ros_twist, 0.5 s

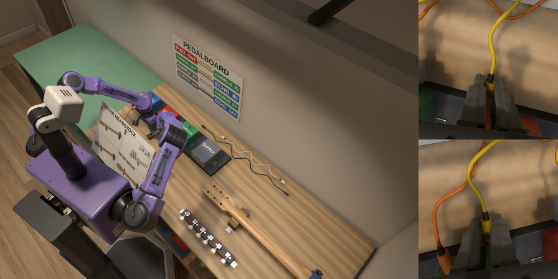R 523 66 903, 3 17 -99, 20 97 17, 13. L 542 166 904, -4 -17 -98, 20 97 -17, 13. Base. Camera -139 -675 2214, 49 35 -80, 57 -82 -1

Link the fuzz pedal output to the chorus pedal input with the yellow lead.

right_twist: {linear: {x: 0.051, y: -0.010, z: 0.001}, angular: {x: 0.00, y: 0.00, z: 0.00}}
right_gripper: {position: 0.000}
left_twist: {linear: {x: 0.052, y: -0.011, z: 0.000}, angular: {x: 0.00, y: 0.00, z: 0.00}}
left_gripper: {position: 0.000}
cmd_vel: {linear: {x: -0.001, y: 0.000}, angular: {z: 0.002}}
